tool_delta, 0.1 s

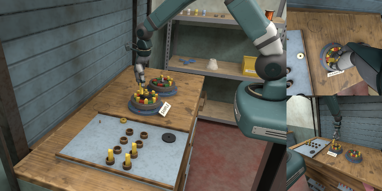R 8 434 946, 20 80 -57, -26 60 75, 0, tips 16 42 123, 17 65 109, 6 43 74. Base. Camera 571, 1 46 89, 100 -3 0

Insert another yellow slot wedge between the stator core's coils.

R461546465500491488500t502512495i501496498m500500500 B500500500
